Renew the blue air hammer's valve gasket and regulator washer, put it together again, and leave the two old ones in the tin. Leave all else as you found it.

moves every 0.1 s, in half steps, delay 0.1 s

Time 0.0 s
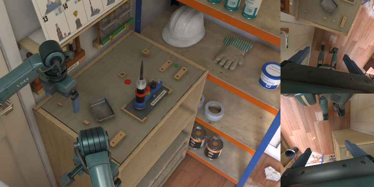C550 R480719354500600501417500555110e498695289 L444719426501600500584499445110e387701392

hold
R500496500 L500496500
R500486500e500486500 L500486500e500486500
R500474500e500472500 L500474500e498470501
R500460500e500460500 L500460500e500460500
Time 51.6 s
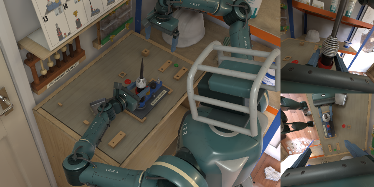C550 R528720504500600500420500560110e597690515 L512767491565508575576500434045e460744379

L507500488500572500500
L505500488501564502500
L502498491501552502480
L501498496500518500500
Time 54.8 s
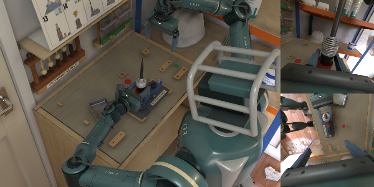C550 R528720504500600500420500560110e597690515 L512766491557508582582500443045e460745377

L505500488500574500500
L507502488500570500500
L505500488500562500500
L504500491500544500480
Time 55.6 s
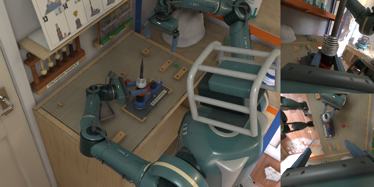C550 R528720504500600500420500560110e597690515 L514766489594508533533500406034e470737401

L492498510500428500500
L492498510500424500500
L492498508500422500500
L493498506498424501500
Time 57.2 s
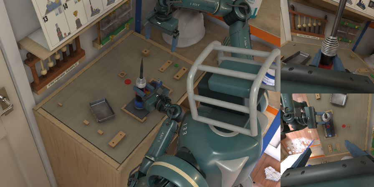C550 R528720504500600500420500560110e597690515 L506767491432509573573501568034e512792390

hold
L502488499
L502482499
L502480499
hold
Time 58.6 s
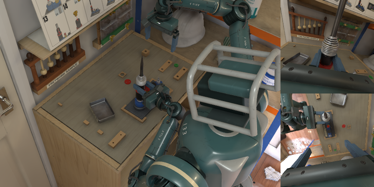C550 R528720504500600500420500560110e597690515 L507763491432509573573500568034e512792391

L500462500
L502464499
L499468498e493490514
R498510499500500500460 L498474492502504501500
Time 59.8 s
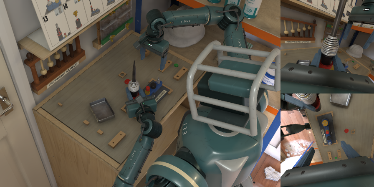C550 R521746501500600500420500561082e592698519 L500753472473509596596500528034e486788362

R470574462 L479494419500552500500e416370342
R471564460 L480496425500548500500e436354366
R477548467 L482494440502536499500e456364404
R483536475 L485496456502528499500
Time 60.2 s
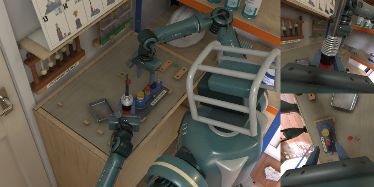C550 R515761495501600500420500561051e583703519 L496753456506509599600501494034e469764330

R487528481 L487496466500522500500
R490522484 L487496472500516500500
R491518488 L485496475500512500500
R494510493 L490496484
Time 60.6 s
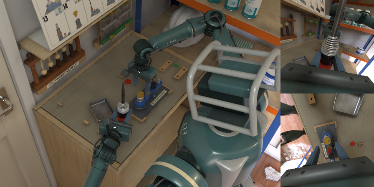C550 R511769489501600500420500561050e578705518 L494752447527509596596501473034e463740321

L494496493500502500500
L500496500
hold
R502502499500500500492
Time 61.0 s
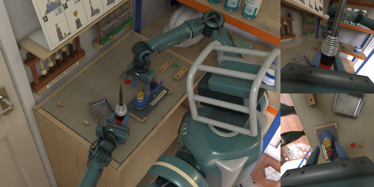C550 R510770488500600500420500561050e577705518 L492752444530509595595500470034e463732320

R501516498
R501534498e496508501
R501542498e494512502
R501540498e497514503
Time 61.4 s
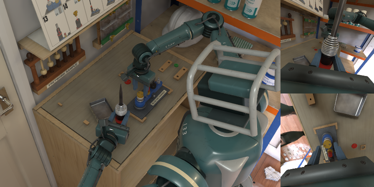C550 R510772488500600500421500561042e576706518 L492752444530509595595500470034e463732320

R501532498e497514503
R500524500e499510502
R500512500
hold
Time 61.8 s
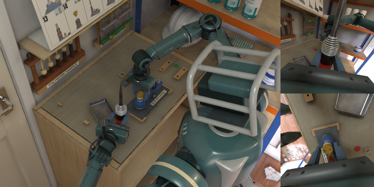C550 R510781488500600500420500561042e575709518 L492752445530509595595500470034e463732320

hold
R500498500500500500478
hold
hold
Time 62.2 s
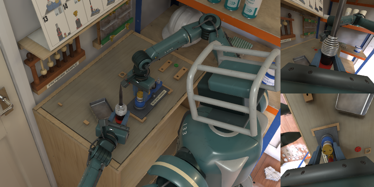C550 R510781488500600500420500561039e575709518 L492752445530509595595500470034e463732320

R502500499
hold
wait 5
R502486499
R502472499
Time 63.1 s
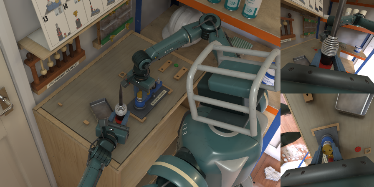C550 R510781488500600500420500561029e575709518 L492752445530509595595500470034e463732320

R502460499
R502456499
R500458500
R500464500
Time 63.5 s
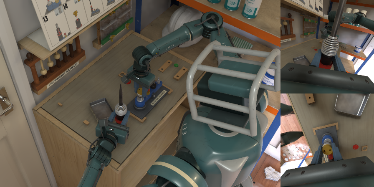C550 R510776488500600500420500561029e577706518 L492752445530509595595500470034e463732320

R500478500
hold
hold
hold
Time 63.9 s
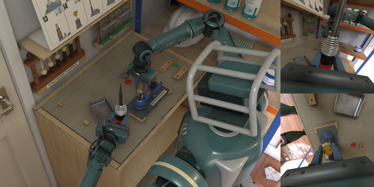C550 R510770488500600500420500561029e577705518 L492752445530509595595500470034e463732320

R477492508501500502500
R451488519
R427500527e447502481
R417526532e436516477
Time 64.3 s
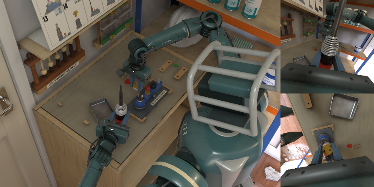C550 R504768490500600500420500561029e574705517 L492752445530509595595500470034e463732320

R425564528e437536479
R442596523e448552484
R455602518e455554485
R462590514
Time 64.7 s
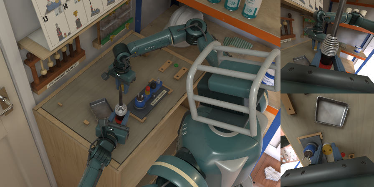C550 R489783496500600500420501561029e561711512 L492752445530509595595500470034e463732320

R471574509
R481560507
R491542504
R496528501
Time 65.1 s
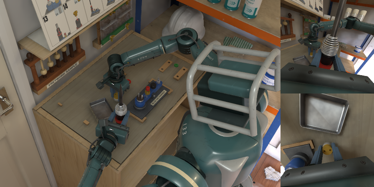C550 R484797498500600500420500561029e555721509 L492752445530509595595500470034e463732320

R500512500
R502504499
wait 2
R500500500
hold
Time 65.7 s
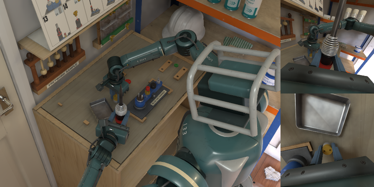C550 R483800498500600500421500561029e554723509 L492752444530509595595500470034e463732320

hold
L500496500
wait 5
R500500500500500500512
hold
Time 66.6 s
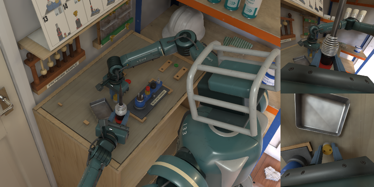C550 R483800498500600500421500561029e554723509 L492752445530509595595500470034e463732320

hold
hold
R502488499
R504468499
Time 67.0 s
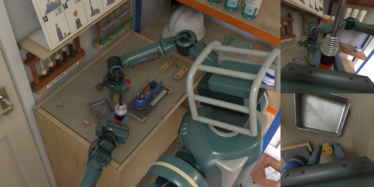C550 R483800498500600500420500561041e554723509 L492752445530509595595500470034e463732320

R513444495500500500497
R528422489
R543408483
R557398479
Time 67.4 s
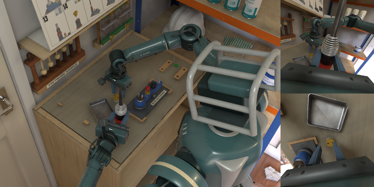C550 R486789497500600500420500561038e557717511 L492752445530509595595500470034e463732320

R572416473
R586448465
R584492466e561482521
R568530474
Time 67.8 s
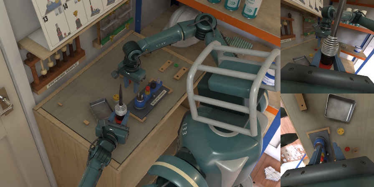C550 R502772491499600500420499560038e570707516 L492752445530509595595500470034e463732320

R543552483
R520556491
R508546498
R502534499
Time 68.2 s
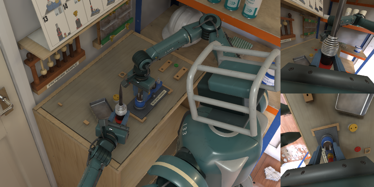C550 R510782488500600500420500561038e576709518 L492752445530509595595500470034e463732320

R500520500
hold
hold
R500502500
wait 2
R500504500
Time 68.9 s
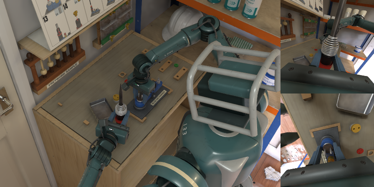C550 R510786488500600500420500561038e575712519 L492752445530509595595500470034e463732320

R500506500
R500500500 L500498500
hold
hold
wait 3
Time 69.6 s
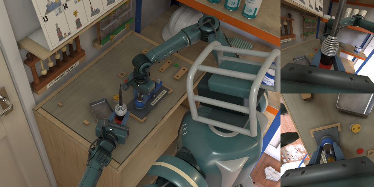C550 R510786488500600500420500561038e575712519 L492752445530509595595500470034e463732320

R500498500
R500492500
R500484500
hold
R500494500500500500485
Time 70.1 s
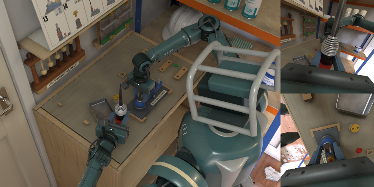C550 R510784488500600500420500561038e575711519 L492752445530509595595500470034e463732320

hold
hold
hold
R502496499
R500474500500500500492
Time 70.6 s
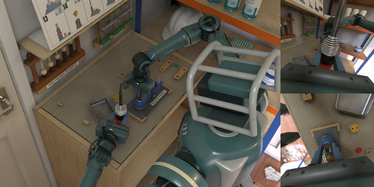C550 R510783488500600500420500561030e575711519 L492752445530509595595500470034e463732320

R493452498
R461442492
R424452485
R396494480
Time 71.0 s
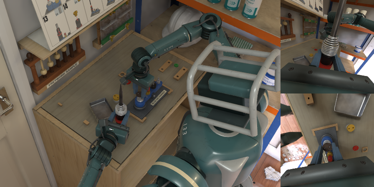C550 R509777488500600500420500561030e574708517 L492752445530509595595500470034e463732320

R389540479
R396562480
R406560481
R424552485
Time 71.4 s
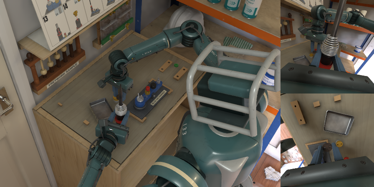C550 R485780483501600500420501561030e554712508 L492752445530509595595500470034e463733320

R437544487501500504500
R452534492
R467524494
R483512498
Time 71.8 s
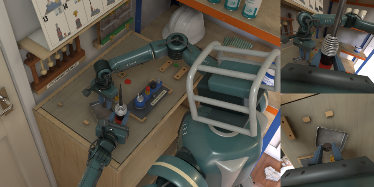C550 R472789481500600500420500561030e543720498 L492752445530509595595500470034e463732320

hold
hold
hold
R499512498
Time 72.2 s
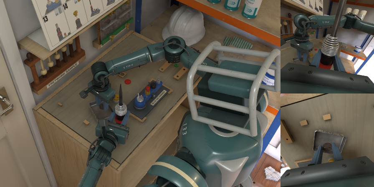C550 R469791480500600500420500561030e541721497 L492752445530509595595500470034e463732320

R501526498
R501534498
R502532499
R500524500
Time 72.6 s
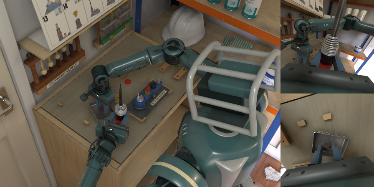C550 R469796480500600500421500561030e541723496 L492752445530509595595500470034e463732320

R500516500500500500510
hold
hold
hold
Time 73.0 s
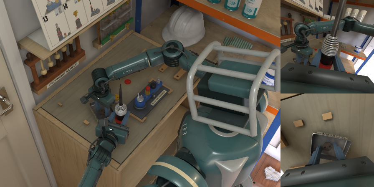C550 R469799480500600500420500561040e540726496 L492752445530509595595500470034e463732320

hold
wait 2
R502478501500498500506e505480503
R506456509
R519444534500492500500
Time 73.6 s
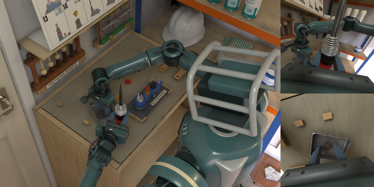C550 R469797480500600500420500560041e540724496 L492752445530509595595500470034e463733320

R535448561500486500500
R548464589500480500500
R557486601500478500500
R560504604499478498500
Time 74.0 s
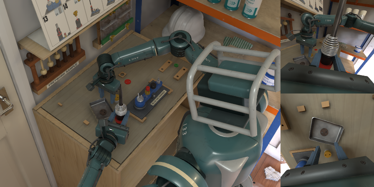C550 R476787492499600500415499553046e548718504 L492752445530509595595500470034e463732320

R557512601499478498500
R551516592500480500500
R546514581500484500500
R538512567500486500500
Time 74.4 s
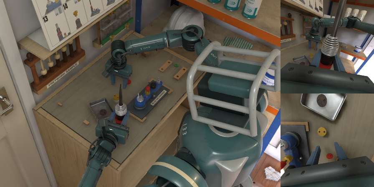C550 R487789512500600500408500539046e561720513 L492752445530509595595500470034e463732320

R531510556502488499500
R523506542502492499500
R518504530500494500500
R510502516
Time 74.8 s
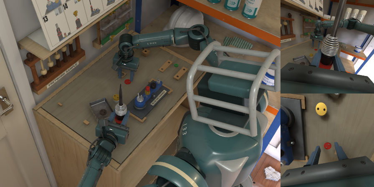C550 R494791524500600500405500531046e567721517 L492752445530509595595500470034e463732320

hold
hold
hold
hold
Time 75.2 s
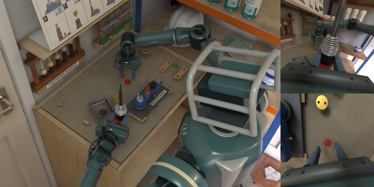C550 R496791527500600500404500529046e568722517 L492752445530509595595500470034e463732320

hold
R498498499
hold
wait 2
R503516503e498498499
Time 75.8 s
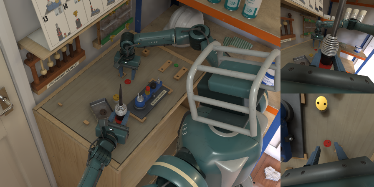C550 R495791526500600500404500530046e568722517 L492752445530509595595500470034e463733320

R503534505e498508499
R503540503
R502538501
R501530502
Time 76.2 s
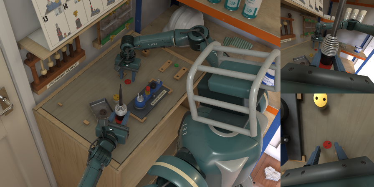C550 R496796527500600500404500530046e567723517 L492752445530509595595500470034e463733320

R500522500
hold
hold
hold
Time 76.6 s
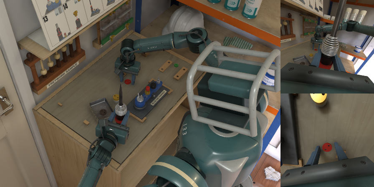C550 R496801527500600500404500530046e567726517 L492752445530509595595500470034e463732320

R502500499500500500493
R502500499500500500477
hold
R500498500
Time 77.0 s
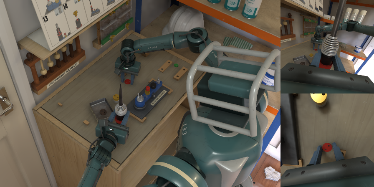C550 R496801527500600500404500530031e567726517 L492752445530509595595500470034e463733320

hold
R499496498
R503480495500504500492
R507458488500512500500
R519438468500528500500
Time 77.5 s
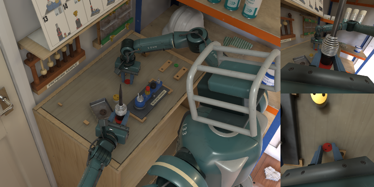C550 R496800527500600500405500530030e567725517 L492752445530509595595500470034e463733320

R528430447499546498500
R536420433499560498500
R539418426499564498500
R543426419499566498500
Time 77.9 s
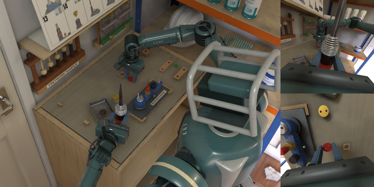C550 R500788519500600500415500552030e574716519 L492752445530509595595500470034e463733320

R546440414499566498500
R544462416500560500500e527464499
R542480423499552498500e518470497
R536490433499544498500
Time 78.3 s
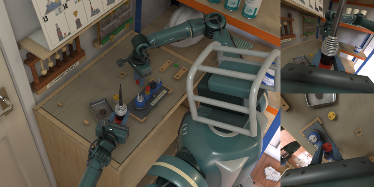C550 R509773500499600501451499587030e581708519 L492752445530509595595500470034e463732320

R529492445499534498500
R519502462498524501500
R512510476498514501500
R506510490
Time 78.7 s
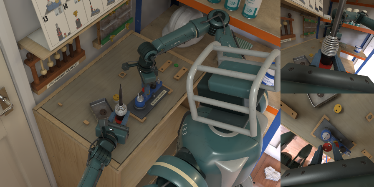C550 R515772489500600500475500597030e582704519 L492752445530509595595500470034e463733320

hold
hold
hold
R498500501
R494500500
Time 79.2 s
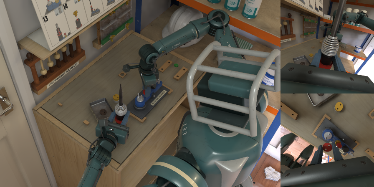C550 R516773488500600500477500597030e582705519 L492752445530509595595500470034e463733320

R489500499500502500500
R487500499
R488500501
R490500501
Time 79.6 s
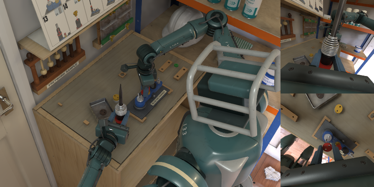C550 R513773488500600500478500598030e580705519 L492752445530509595595500470034e463733320

R489500499
R487500499
R488502501
R490502501
